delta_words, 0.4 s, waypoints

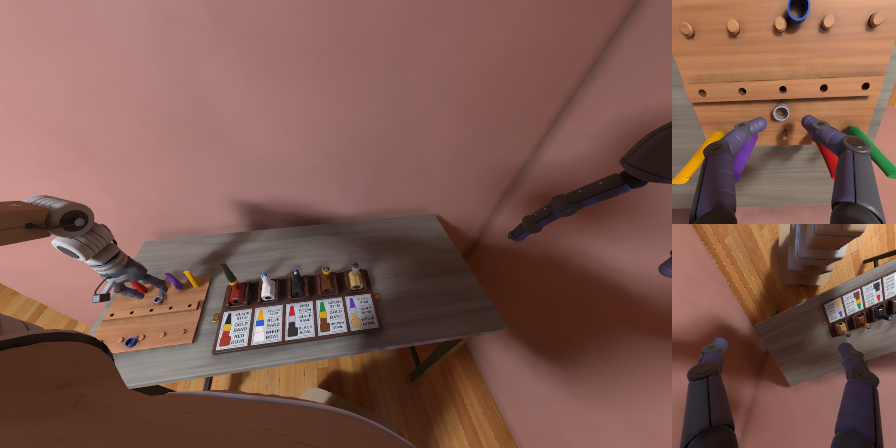R 297 202 162, 0 100 0, -94 0 34, 126, tips 0 -74 146, 0 74 147. L -531 597 310, 0 100 0, -99 0 -13, 40, tips 0 29 146, 0 -28 146. Base. Head 20 45. Camera 650, 0 71 70, 100 0 0

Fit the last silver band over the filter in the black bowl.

R right 0 tipaway 0i500500500 L right 2 away 1 tipaway 0 open 1t500500500i500499500 B500500500
